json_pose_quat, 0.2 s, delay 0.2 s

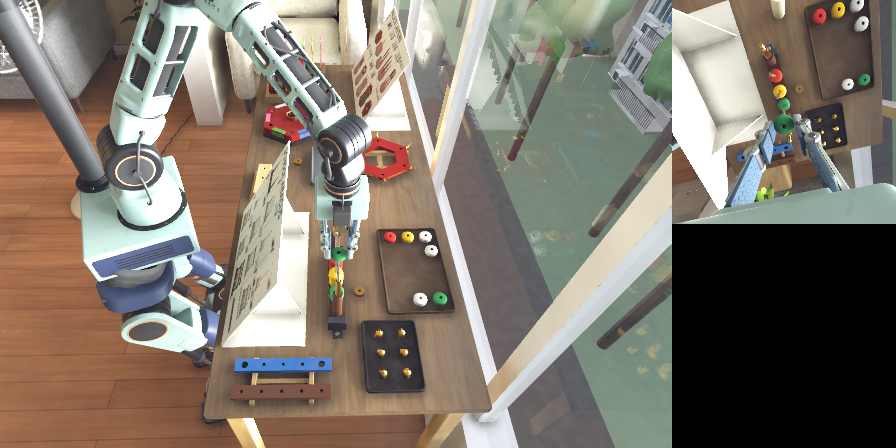R 370 -272 225, 0 0 -100, 93 -37 0, 33. Base. Camera 140 -758 921, 27 60 -75, 92 -39 2
{"arm": {"position": [0.370, -0.272, 0.225], "rotation": [0.003, -0.828, -0.560, 0.000], "gripper": 0.033}, "base": [0.000, 0.000, 0.000]}

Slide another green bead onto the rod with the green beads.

{"arm": {"position": [0.370, -0.272, 0.201], "rotation": [-0.001, -0.826, -0.564, -0.002], "gripper": 0.027}}
